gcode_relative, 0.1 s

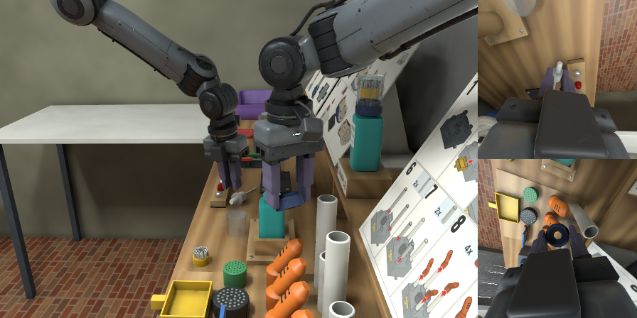R 126 -155 193, 0 -1 -100, 85 -52 1, 45. L 347 119 70, 11 -6 -99, -10 99 -7, 18. Base. Camera -409 -442 477, 77 54 -34, 57 -82 -3

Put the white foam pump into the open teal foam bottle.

T1 G91 G1 X0.0 Y0.0 Z0.0 A0.0 B0.0 C0.0 S33.0
T2 G91 G1 X0.6 Y-0.4 Z0.5 A-0.1 B0.1 C0.5 S18.3
